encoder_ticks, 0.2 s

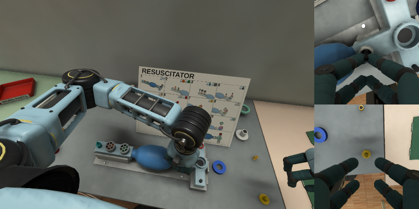R joints 113 73 -111 131 -84 86 -43, 363 -253 171, 0 0 -100, 17 -99 -1, 22, tips 19 -19 131, 19 19 132, -19 19 131, -19 -19 131. L joints 70 28 -87 126 -108 96 -4, 304 36 90, 0 0 -100, -18 -98 0, 1, tips 19 8 131, 19 -9 131, -19 -6 130, -19 5 130. Torso joints 669. Base. Camera 123 31 584, 58 27 -77, 42 -91 0
3333,2880,784,3539,1089,3030,1557,22,19,-19,131,19,19,132,-19,19,131,-19,-19,131,2842,2370,1064,3487,815,3135,2005,1,19,8,131,19,-9,131,-19,-6,130,-19,5,130,669,0,0,2048

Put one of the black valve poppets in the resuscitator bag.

3333,2880,784,3539,1089,3030,1557,22,19,-19,131,19,19,132,-19,20,131,-19,-19,131,2842,2370,1065,3486,817,3136,2010,3,19,10,131,19,-11,131,-19,-8,130,-19,7,130,669,0,0,2048
